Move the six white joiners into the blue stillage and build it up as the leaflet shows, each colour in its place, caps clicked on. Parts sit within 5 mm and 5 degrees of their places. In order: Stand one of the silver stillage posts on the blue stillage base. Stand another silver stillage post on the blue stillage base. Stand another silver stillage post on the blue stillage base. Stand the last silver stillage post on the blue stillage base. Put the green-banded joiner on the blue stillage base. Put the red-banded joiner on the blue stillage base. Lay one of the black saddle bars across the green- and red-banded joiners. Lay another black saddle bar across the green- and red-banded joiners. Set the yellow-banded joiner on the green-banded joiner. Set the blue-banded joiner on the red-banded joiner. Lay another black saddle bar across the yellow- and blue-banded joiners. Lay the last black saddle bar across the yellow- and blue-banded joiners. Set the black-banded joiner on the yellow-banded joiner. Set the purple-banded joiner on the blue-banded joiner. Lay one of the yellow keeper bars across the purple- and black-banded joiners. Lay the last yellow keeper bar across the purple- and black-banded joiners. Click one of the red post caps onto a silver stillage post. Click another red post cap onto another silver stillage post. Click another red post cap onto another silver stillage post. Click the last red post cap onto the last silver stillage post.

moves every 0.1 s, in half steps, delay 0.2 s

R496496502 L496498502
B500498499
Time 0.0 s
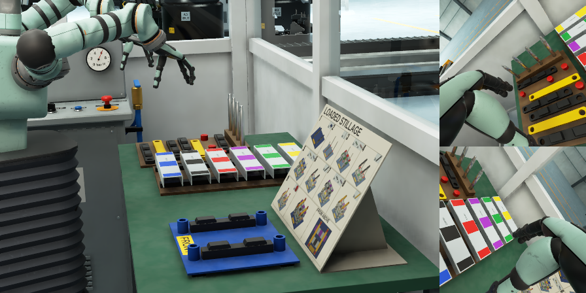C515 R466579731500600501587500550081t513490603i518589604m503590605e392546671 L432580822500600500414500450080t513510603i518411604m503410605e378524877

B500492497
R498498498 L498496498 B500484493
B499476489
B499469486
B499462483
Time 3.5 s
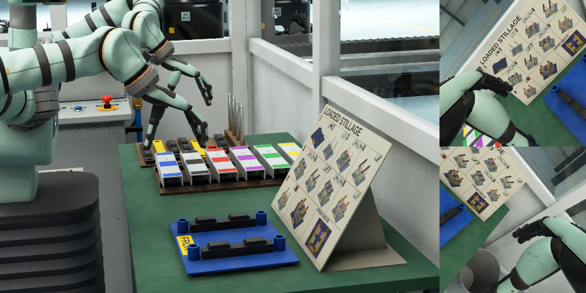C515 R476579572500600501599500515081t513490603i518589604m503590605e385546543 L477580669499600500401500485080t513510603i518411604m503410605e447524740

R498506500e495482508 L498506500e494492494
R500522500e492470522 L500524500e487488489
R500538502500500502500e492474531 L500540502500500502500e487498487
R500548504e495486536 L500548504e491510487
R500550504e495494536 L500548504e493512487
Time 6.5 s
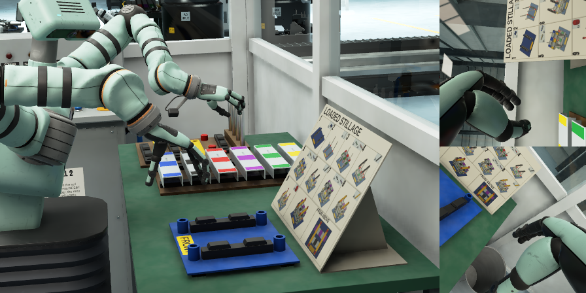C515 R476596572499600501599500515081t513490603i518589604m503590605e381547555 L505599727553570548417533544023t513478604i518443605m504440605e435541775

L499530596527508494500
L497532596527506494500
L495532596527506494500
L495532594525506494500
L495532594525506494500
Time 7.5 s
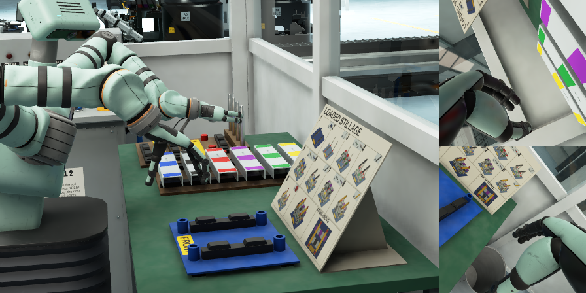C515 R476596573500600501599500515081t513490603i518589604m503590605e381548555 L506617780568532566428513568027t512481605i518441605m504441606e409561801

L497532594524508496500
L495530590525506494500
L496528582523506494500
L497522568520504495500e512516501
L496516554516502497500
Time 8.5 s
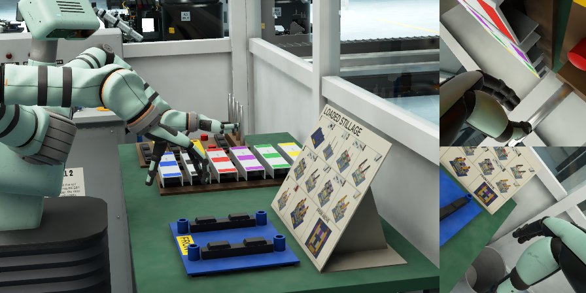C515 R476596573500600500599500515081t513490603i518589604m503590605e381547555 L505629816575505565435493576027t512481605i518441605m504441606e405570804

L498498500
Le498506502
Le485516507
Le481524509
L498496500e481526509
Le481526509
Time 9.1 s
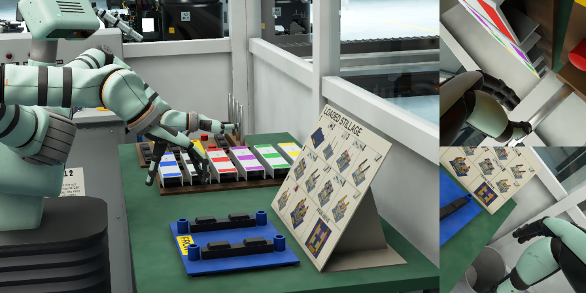C515 R476596573499600500599500515081t513490603i518589604m503590605e381547555 L505629816575506566435493575027t512481605i518441605m504441606e404572805

Re502496498 Le481526507
Re504496498 Le482528505
Re504500498 Le484528505
Re504502498 Le484530505
Le484530503
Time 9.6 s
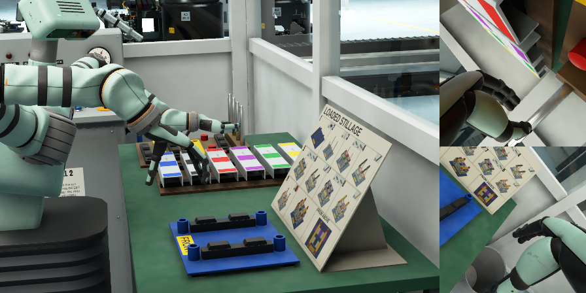C515 R476596573499600500599500515081t513490603i518589604m503590605e381548555 L505629816575506566435493575027t512481605i518441605m504441606e397580807

Re502500500 Le482534503
Le480540503
Le482546501
L500492498502500498500e482548499
Le482554497
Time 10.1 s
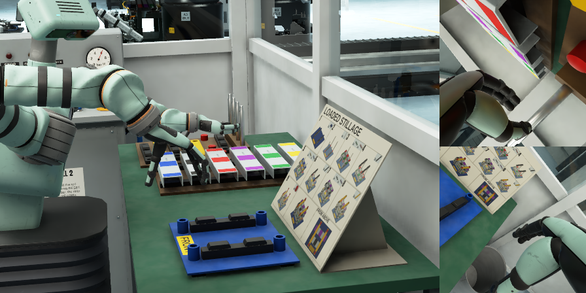C515 R476596573499600501599501515081t513490603i518589604m503590605e381548555 L505630816575506566435493576027t512481605i518441605m504441606e393588807

L498496500e482544497
Le492526497
hold
hold
hold
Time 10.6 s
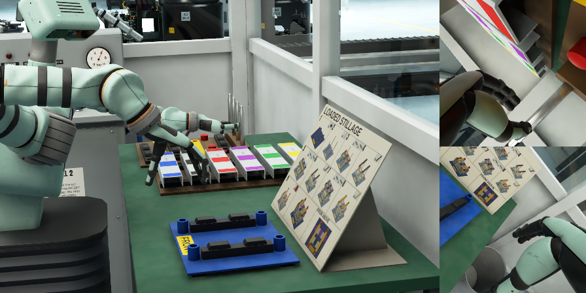C515 R476596573500600500599500515081t513490603i518589604m503590605e381548555 L505629816575505566435493575027t512481605i518441605m504441606e388598807

L513496511
L530496524
L532498526
L524498524
L511496513
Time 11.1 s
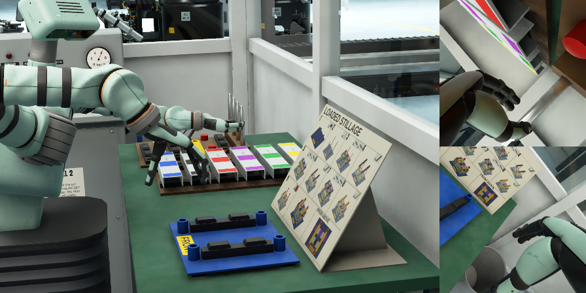C515 R476596573500600500599500515081t513490603i518589604m503590605e381548555 L510629819575505565435493576027t512481605i518441605m504441606e391602806

hold
hold
hold
hold
hold
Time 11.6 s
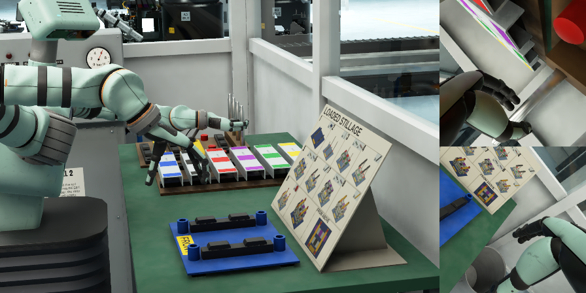C515 R476596573500600500599500515081t513490603i518589604m503590605e381548555 L512629822575505566435493576027t512481605i518441605m504441606e393606805

hold
L498494500
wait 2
L498496498
hold
Lt500494500i500503501m500506500
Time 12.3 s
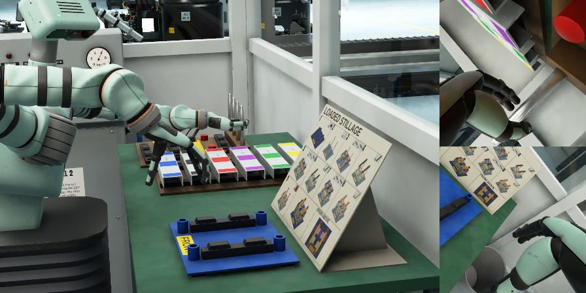C515 R476596573500600500599500515081t513490603i518589604m503590605e381548555 L512629822575505566435493576027t512481605i518441605m504441606e393606805

hold
L498498500t500494500i500504500m500506500
Lt500495500i500506500m500506500
Lt500495500i500506500m500506500
Lt500495500i500506500m500506500
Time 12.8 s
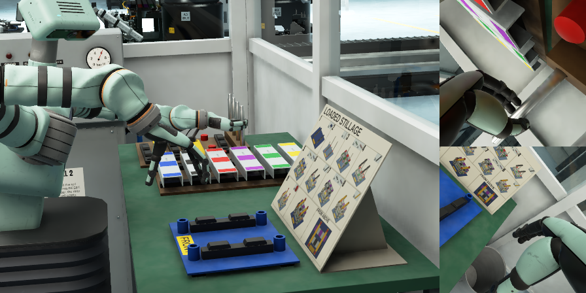C515 R476596573499600500599500515081t513490603i518589604m503590605e381548555 L512629822575505566435493575017t513475605i518444605m504447606e393606805

Lt500500499i500507500m500501499
Lt500495498i500503499m500503498
Lt501490497i500504498m500504498
Lt501488497m500503499
L498482500i500504498
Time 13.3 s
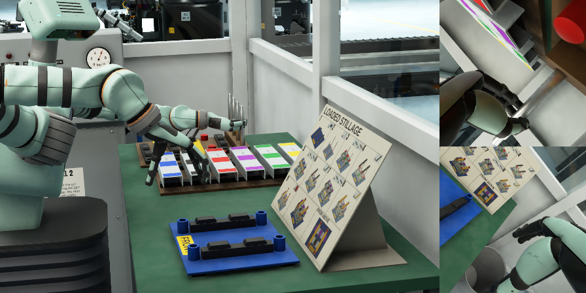C515 R476596573499600500599500515081t513490603i518589604m503590605e381548555 L512629822575505566435493576012t513475605i518450606m503450606e393606805

L498458500t501491498
L498440498i499506498m500504498
L496432494
L498440474500502500500
L503458438498506500500
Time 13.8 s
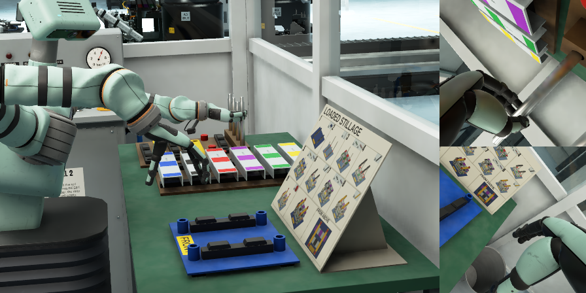C515 R476596573499600500599500515081t513490603i518589604m503590605e381548555 L512618822575505566435493575011t513474605i518449605m503450606e393594807

L504478412500510500500
L503490400500510500500
L504494396500510500500
L506494394500512500500t499491497
L506494394500512500500
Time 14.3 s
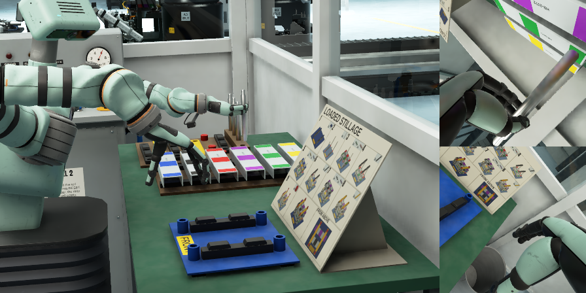C515 R476596573499600500599500515081t513490603i518589604m503590605e381548555 L513613801579505561440493579011t513474605i517449605m503450605e396585807

L504496396500512500500e534506494
L504496394500512500500
L504494396500512500500
L504494396500512500500
L506494396500512498500
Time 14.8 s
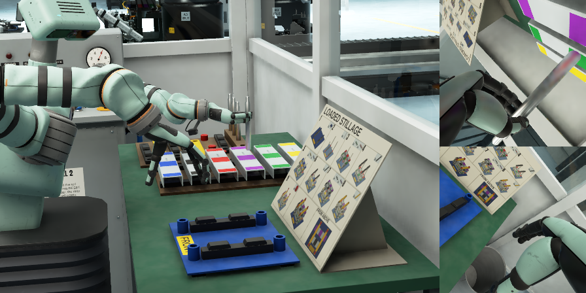C515 R476596573499600500599500515081t513490603i518589604m503590605e381548555 L516613769586505551449493586011t513474605i517449605m503450605e407588805

L506496396500510498500
L504496396498510500500e562524472
L504496396498512500500
L504494396500512500500
L504494396500512500500
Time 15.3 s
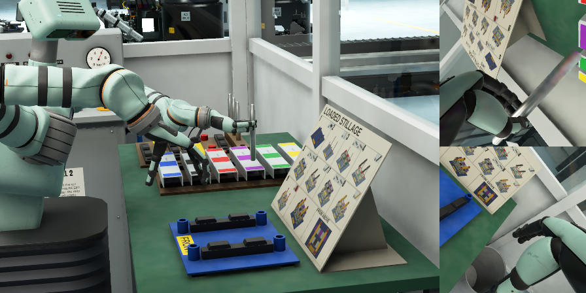C515 R476596573499600500599500515081t513490603i518589604m503590605e381548555 L518612743590505543457493590011t512474605i517449605m503450605e419594800

L504494396500512500500
L505496398500510500500e564520445
L503496398500510500500e563516440
L503496398500512500500e557518436
L503496398500512500500e553518432
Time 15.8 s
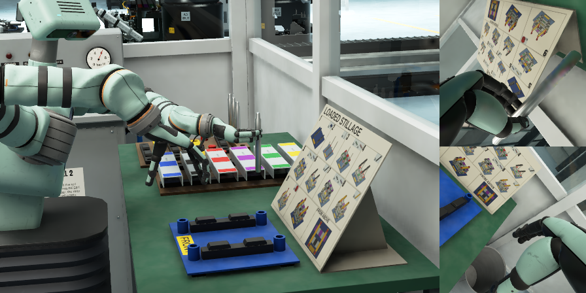C515 R476596573499600500599500515081t513490603i518589604m503590605e381547555 L520612713594505534466493594011t512474605i517449605m503450605e437602787

L503494398500512500500e551514428
L503496398500512500500e546510425
L503496398500510500500e542506421
L503494398498510500500e536502420
L503494398498512500500e532500420
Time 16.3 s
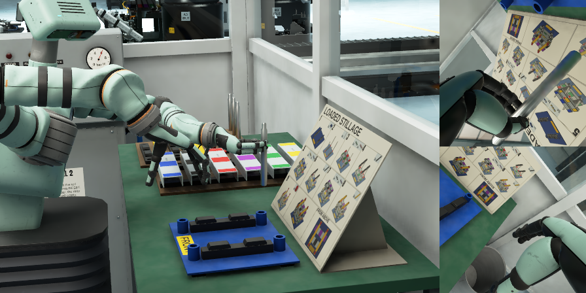C515 R476596572500600500599500515081t513490603i518589604m503590605e381548555 L522612684597505524476493597011t512474605i517449605m503450605e452606768

L503494398500512500500e528496418
L503496400500512500500i500505499m501503500e522494417
L505496400500512500500e516490415
L505496400500512500500e512488413
L503494398500512500500e508486412
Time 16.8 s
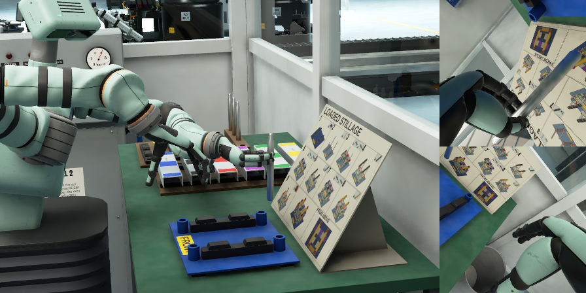C515 R476596572499600500599500515081t513490603i518589604m503590605e381547555 L524611654599505514486493599011t512474604i518449606m504450606e460606744

L503496402498512500500e502486412
L505500408498510500500e496486415
L503510426500508500500
L501530454500506500500
L499530480
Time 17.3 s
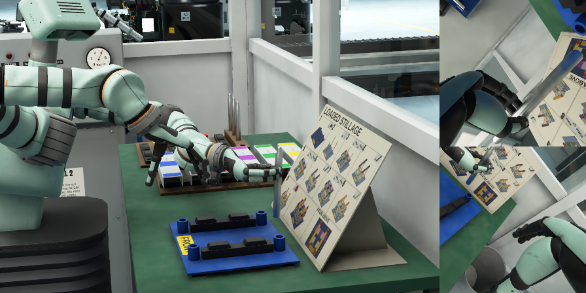C515 R476596572499600500599500515081t513490603i518589604m503590605e381548555 L526613624600505504496493600011t512474604i518449606m504450607e461602716

L498514498
L498500504500502500500
hold
hold
Lm500504498
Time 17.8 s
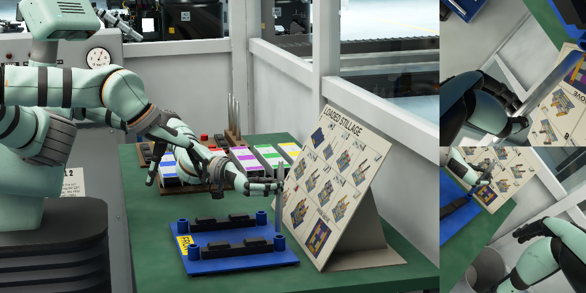C515 R476596572499600500599500515081t513490603i518589604m503590605e381548555 L526617621600505502498493600011t512474604i518449606m504450607e460605713

hold
L498496504
hold
L498496504
hold
hold
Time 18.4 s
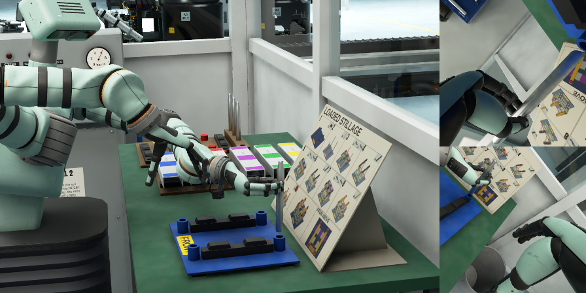C515 R476596572499600501599500515081t513490603i518589604m503590605e381548555 L526617622600505502498493600011t512474604i518449606m504450606e460605714

L498504500
L498512498
L498508500
hold
hold
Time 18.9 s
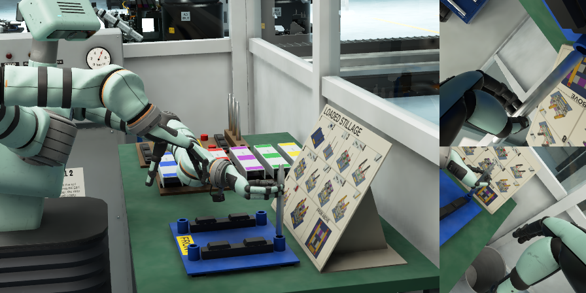C515 R476596572499600501599500515081t513490603i518589604m503590605e381548555 L526619621600505502498493600011t512474604i518449606m504450606e460606713

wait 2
L498500504
L498504504
L496506502
L496504502
hold
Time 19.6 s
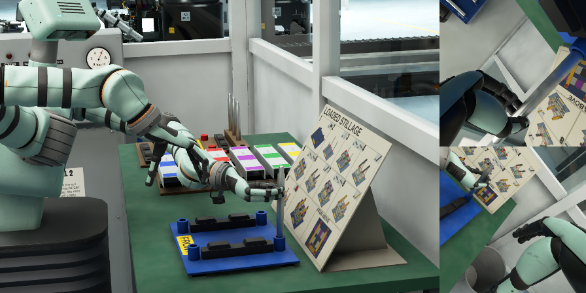C515 R476596572499600501599500515081t513490603i518589604m503590605e381548555 L526621622600505502498493600011t512474604i518449606m504450606e459607713

hold
hold
L496502502e498496496
L496510502498500498500e498498496
L494516502e496504496
L494520504498500496500e496508496
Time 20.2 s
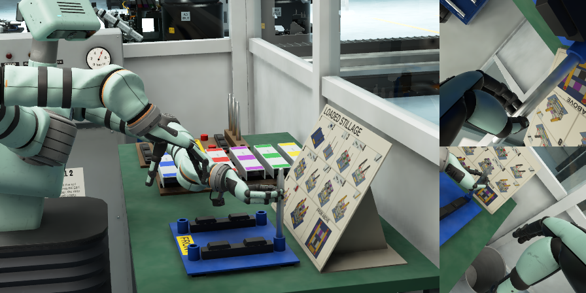C515 R476596572499600501599500515081t513490603i518589604m503590605e381547555 L526622622600504502498493600011t512474604i518449606m504450606e459607713

L494516504e496506496
L494514502498500498500t501491498e498502496
L496506502
hold
hold
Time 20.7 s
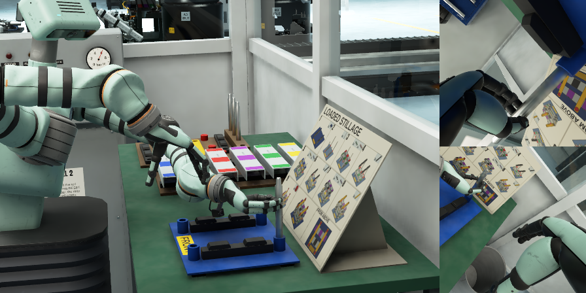C515 R476596572499600501599500515081t513490603i518589604m503590605e381547555 L525627622600502502498495600011t512474604i518449606m504450606e458608712

L498494502t500496499i500503499m500502499
Lt499500500i500501500m500501500e502490496
L498494502t500501500i500499500m500499500
Lt500501500i500498500m500498500
Lt500502500i500497500m500497500
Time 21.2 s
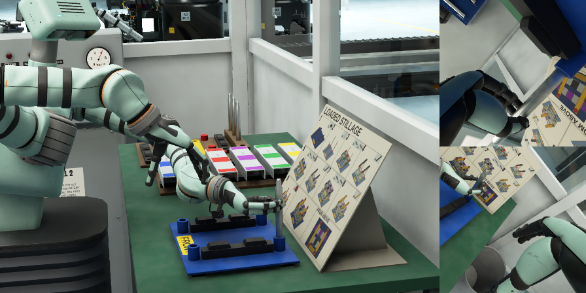C515 R476596572499600501599500515081t513490603i518589604m503590605e381548555 L525627622600502502498495600013t512475605i518449606m504449606e459607712

L492496503t500503500i500497500m500497500
L466496506t500507500i500492500m500491500
L441496512500498500500t500505499i500494499m500493499
L450486547502494502500t500503500e507508547
L472474580504490504500i500499500e513496571
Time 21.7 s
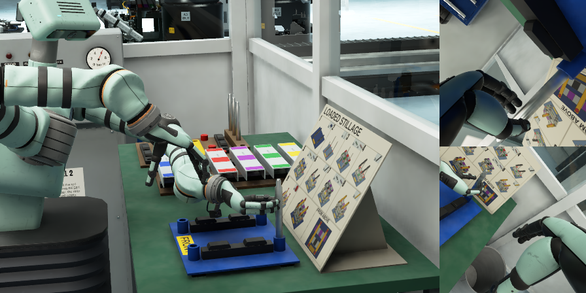C515 R476596572499600501599500515081t513490603i518589604m503590605e381548555 L520627622600502502498495600024t512480605i518443606m504443606e459609716

L489470597504486504500e510494581
L498470604506486504500e506492581
L500468604506486504500m500501500e502486580
L501466602504486504500e498484578
L501468602504486504500e492484578
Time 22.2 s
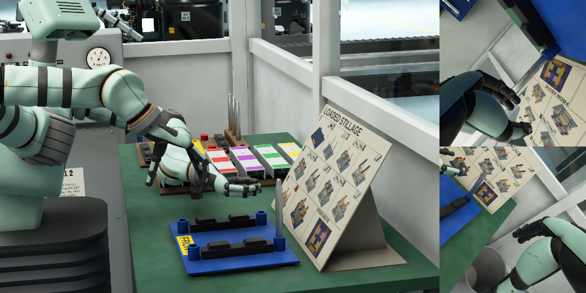C515 R476596573499600501599500515081t513490603i518589604m503590605e381547555 L515622643599506511490491599029t512482605i518440606m504440605e461608733

L500468604506484504500e488482575
L498470606506484504500e484480575
L498472606504484504500e481478575
L500474604502484502500e475478574
L498476604502484502500e469478572
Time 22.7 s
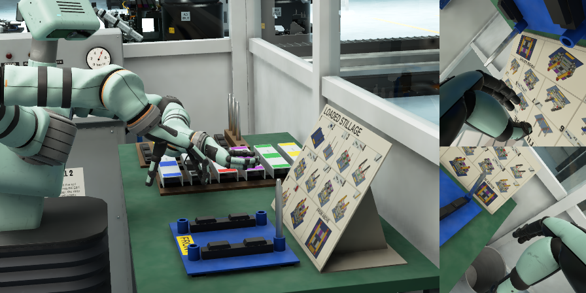C515 R476596572499600501599500515081t513490603i518589604m503590605e381548555 L515615671597509524478485596028t512482605i518440606m504441605e459603755

L496478606500484502500e463480571
L496480608500482500500e459480571
L496482608500482500500
L496484606498482500500
L494486606498482498500
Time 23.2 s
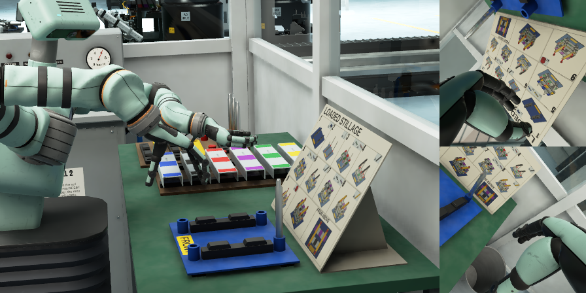C515 R476596572499600501599500515081t513490603i518589604m503590605e381548555 L514609700592511537465484592028t512482605i518440606m504441605e449597776

L492488606498482498500
L492488606498484498500e438470554
L494488606498484498500
L494488606498482498500
L494488604498482500500
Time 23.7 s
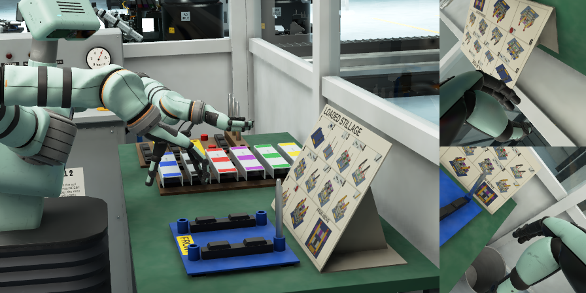C515 R476596573499600501599500515081t513490603i518589604m503590605e381548555 L513606729586511551451486586028t512482605i518440606m504441605e433590793

L495488602498484500500
L492488604496484498500
L492494604498482498500e447470518
L494500604498480498500
L495508602498480498500
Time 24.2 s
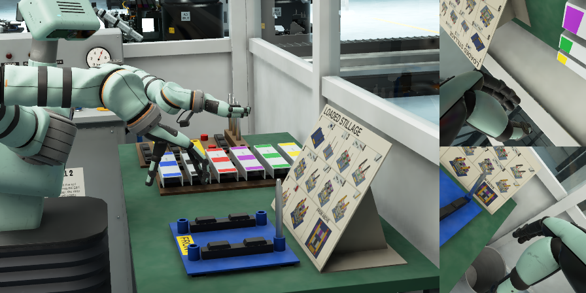C515 R476596573499600501599500515081t513490603i518589604m503590605e381548555 L511604759577512563438489578028t512482605i518440606m504441605e415583803

L493514602500480498500
L493522600502478498500
L493530598502478496500
L493538594500476496500
L493544592500476496500
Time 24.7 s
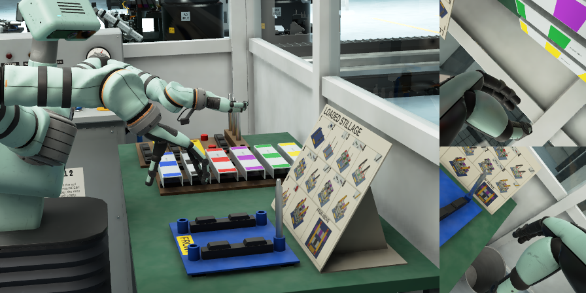C515 R476596573500600501599500515081t513490603i518589604m503590605e381548555 L510608791562510578423490563028t512482605i518440606m504441605e402579806

L493548590502476496500e504522500
L494550586502476498500e510524499
L494548582502478498500
L494546576502480498500
L495536564502482498500
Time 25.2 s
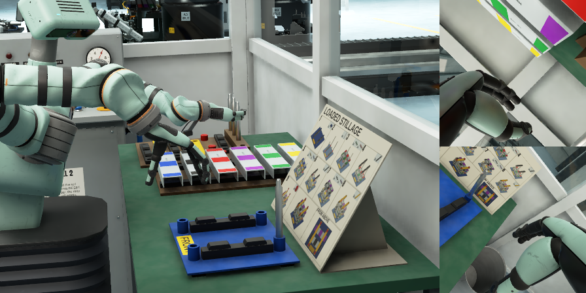C515 R476596573499600500599500515081t513490603i518589604m503590605e381547554 L508622816544508589411492545028t512482605i518440606m504441605e403586806

L496526550502484498500
L496514526
L498502506
hold
hold
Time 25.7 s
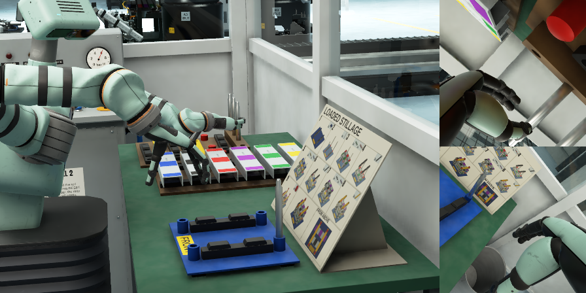C515 R476596573499600500599500515081t513490603i518589604m503590605e381547555 L506630830533505594406493533028t512482605i518440606m504441605e405591805

hold
hold
L498498498
L498498496
hold
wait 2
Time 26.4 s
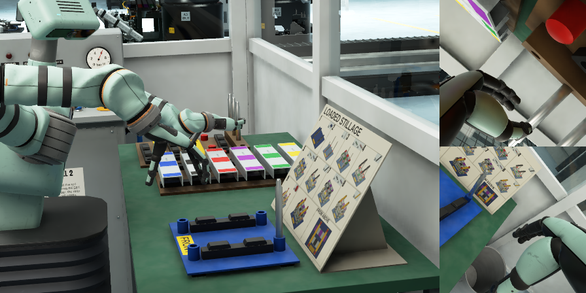C515 R476596573499600500599500515081t513490603i518589604m503590605e381547554 L507630830533505594406493533028t512482605i518440606m504441605e405591805

L507494521
L515492541
L515494543
L509496535
L505496518
hold
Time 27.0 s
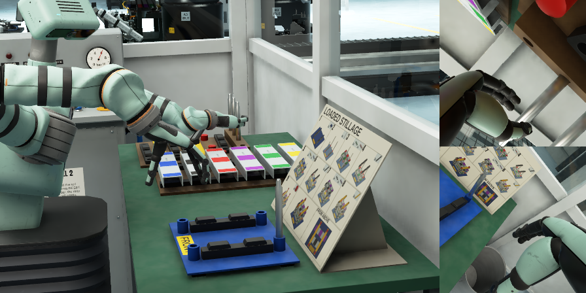C515 R476596573500600500599500515081t513490603i518589604m503590605e381547554 L509629837532505594406493533028t512482605i518440606m504441605e407592805

hold
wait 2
Lt501493500i500506500m500505500
L498498500
Lt500493500i500506500m500505500
Lt500494500i500506500m500506500
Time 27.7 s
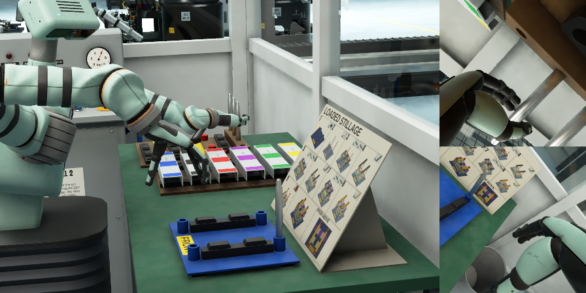C515 R476596573500600500599500515081t513490603i518589604m503590605e381547555 L510629839533505594406493533026t512480605i518442606m504442605e407592805

Lt500494500i500506500m500505500
Lt500499499i500502499m500506499
Lt500495498i500504498m500501499
Lt501490497i499506498m500501499
Lt501488497m500501499
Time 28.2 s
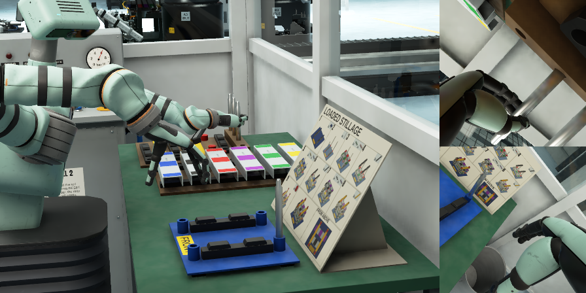C515 R476596573499600500599500515081t513490603i518589604m503590605e381547555 L510629839533505594406493533013t513474606i518448606m504449606e407592805

Lt501490497m500502499
L498482500i500507498m500503499
L498456500
L498438498
L496432496e490462503
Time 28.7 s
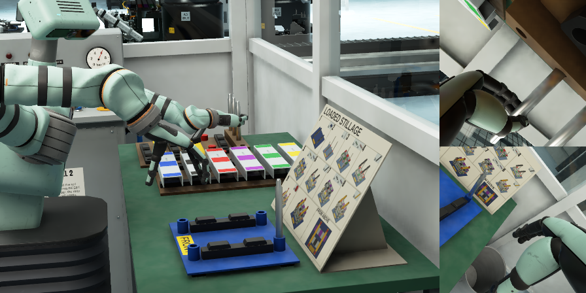C515 R476596573499600500599500515081t513490603i518589604m503590605e381547555 L510627839533506594406493533011t513472604i518448606m504448605e406590805

L492442473500504498500e486462503
L489462435500512498500e484470503
L484478411500516500500
L481488398500518500500
L482494394500518500500
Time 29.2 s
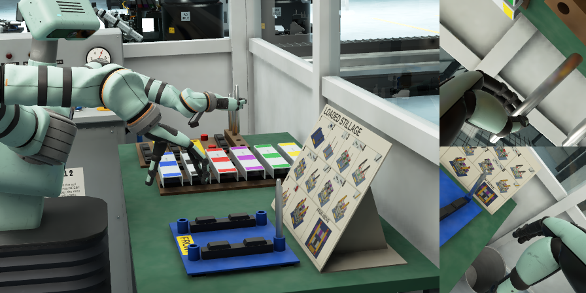C515 R476596573500600500599500515081t513490603i518589604m503590605e381547555 L509614832537505593407493537011t513473604i518448606m504448606e403582806

L482496394500518500500
L482498392500520500500
L482498394500520500500
L482496394500520498500
L482496394500520498500e518508497
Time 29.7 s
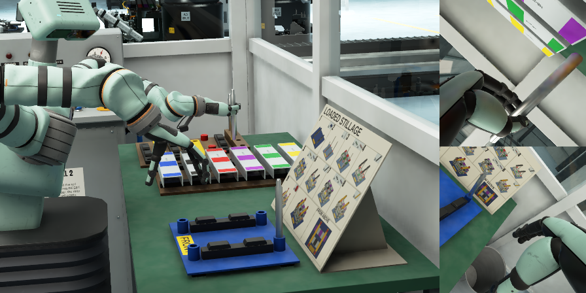C515 R476596573499600500599500515081t513490603i518589604m503590605e381548555 L505613800554506584416493554011t513473604i518448606m504448606e400580806

L482496394500520500500e527514494
L484496393500520500500e531522494
L482496394500520500500e535530491
L482496394500520500500e539536489
L482496394500518500500e547540485
